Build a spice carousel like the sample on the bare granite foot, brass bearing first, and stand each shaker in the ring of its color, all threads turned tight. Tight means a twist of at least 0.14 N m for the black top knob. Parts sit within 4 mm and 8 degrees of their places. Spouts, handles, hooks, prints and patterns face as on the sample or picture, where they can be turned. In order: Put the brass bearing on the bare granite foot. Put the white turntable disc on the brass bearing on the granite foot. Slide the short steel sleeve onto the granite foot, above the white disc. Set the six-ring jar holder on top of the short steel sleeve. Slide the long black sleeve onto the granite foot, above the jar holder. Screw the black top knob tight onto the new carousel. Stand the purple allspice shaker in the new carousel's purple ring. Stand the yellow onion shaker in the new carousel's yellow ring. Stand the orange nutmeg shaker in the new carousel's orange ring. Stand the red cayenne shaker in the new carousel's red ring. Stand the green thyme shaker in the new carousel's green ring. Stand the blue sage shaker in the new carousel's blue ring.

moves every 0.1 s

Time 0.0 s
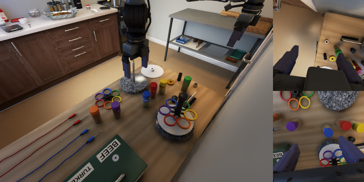C544 R500582367500600500570500572094e449464393 L620569408500600500430500428094e587527491

hold
B500497500
B500490500
B500480500
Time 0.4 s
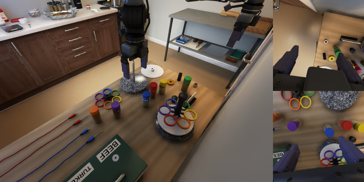C544 R498582365500600500570500572094e447464392 L619569406500600500430500428094e586527490

B500470500
B499461500
B499453500
B499447500
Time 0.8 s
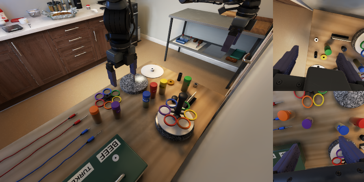C544 R485582352500600500570500572094e436464381 L606569394500600500430500428094e574527479

B499441500
B499437500
B500434500
B500433500
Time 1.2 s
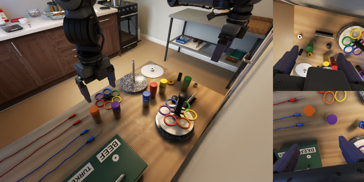C544 R465582332500600500570500572094e416464361 L586569373500600500430500428094e554527459

B499433500
B499435500
B499438500
B499443500
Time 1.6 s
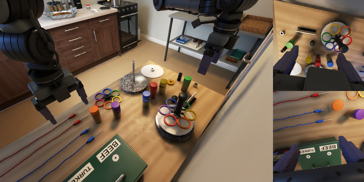C544 R447582314500600500570500572094e396464341 L568569355500600500430500428094e534527439

B499449500
B499456500
B500464500
B500473500
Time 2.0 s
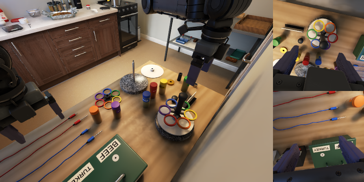C544 R432582300500600500570500572094e382464327 L553569341500600500430500428094e520527424

B500482500
hold
hold
hold
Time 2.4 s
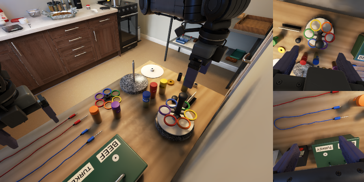C544 R430582297500600500570500572094e378464323 L551569338500600500430500428094e517527421

hold
hold
hold
hold
L502501501
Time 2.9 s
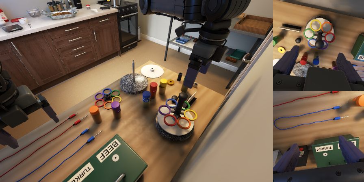C544 R430582297500600500570500572094e378464323 L550569338500600500430500428094e517527421

L507506503499499499500
L515512506497498498500
L524519511495497497500
L532525516493496495500
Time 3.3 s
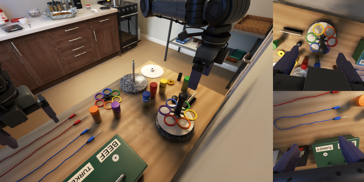C544 R430582297500600500570500572094e378464323 L557574341503600496432499427094e518532425

L538531522492495494500
L542534529491495492500
L545535536491496490500e510535543
L544535543491497489500e509535550
